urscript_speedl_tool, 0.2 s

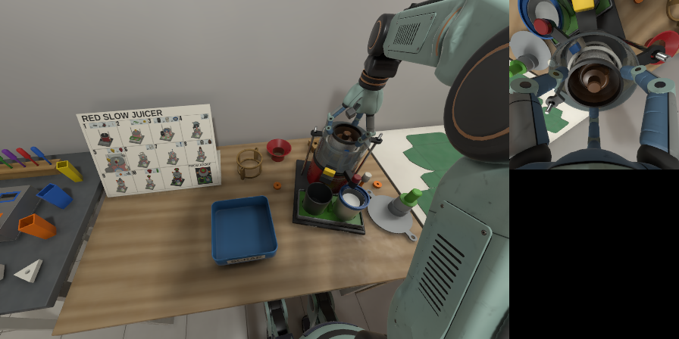R 282 395 466, 0 100 0, -35 0 94, 83, tips 0 -49 146, 44 25 146, -43 24 147. Base. Head -8 51. Camera 644, 0 78 63, 100 0 0

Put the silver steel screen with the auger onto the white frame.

speedl(in_tool([0.001, -0.002, 0.041, 0.00, 0.00, 0.00]), a=5)
rq_move(133)
set_thumb([0.000, 0.000, 0.000])
set_index([0.000, -0.005, 0.000])
set_middle([0.003, 0.007, 0.003])
set_base([0.000, 0.000, 0.00])
set_head([0.00, 0.00])
